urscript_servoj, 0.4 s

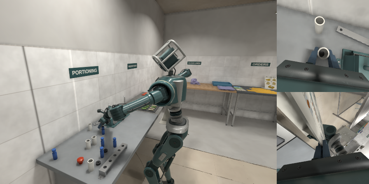R joints 58 120 -88 119 -51 92 -92, 108 -409 187, -40 61 -68, -87 -1 50, 2. L joints 67 48 -92 95 39 -53 -114, 572 239 49, 57 0 -82, 0 -100 0, 31. Torso joints 428. Base. Camera -145 1074 638, 38 -89 -25, -92 -39 1
servoj([1.0108, 2.1028, -1.5277, 2.0697, -0.8899, 1.5975, -1.6030]) # right
rq_move(249) # right
servoj([1.1689, 0.8348, -1.6066, 1.6577, 0.6804, -0.9320, -1.9953]) # left
rq_move(182) # left
set_torso([0.428])
set_base([0.000, 0.000, 0.0000])

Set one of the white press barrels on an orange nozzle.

servoj([1.0102, 2.1023, -1.5261, 2.0685, -0.8891, 1.6007, -1.6014]) # right
rq_move(254) # right
servoj([1.2696, 0.8882, -1.6007, 1.8237, 0.7538, -1.0495, -2.0064]) # left
rq_move(194) # left
